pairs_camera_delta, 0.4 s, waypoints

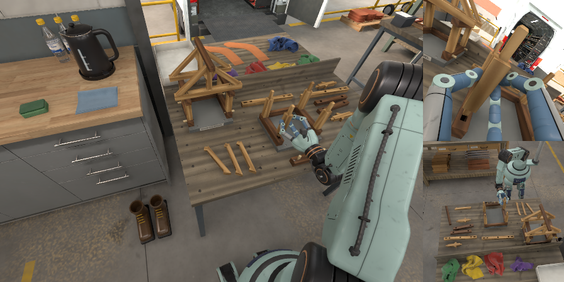R 313 -83 792, -35 -75 57, 94 -28 21, 19, tips 0 -27 147, 9 9 143, -10 9 143. Base. Head -17 53. Camera 1526, 0 -61 -80

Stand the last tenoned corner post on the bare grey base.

position x=+0 y=+6 z=+8 rotation rx=-0.5 ry=+1.5 rz=-0.1 grip=-15 thumb thumb_x=+0 thumb_y=+25 thumb_z=-12 index index_x=+2 index_y=-16 index_z=-4 middle middle_x=-2 middle_y=-16 middle_z=-3 | base forward=+0 left=+0 turn_left=+0.0 | head pan=+0.1 tilt=+0.0
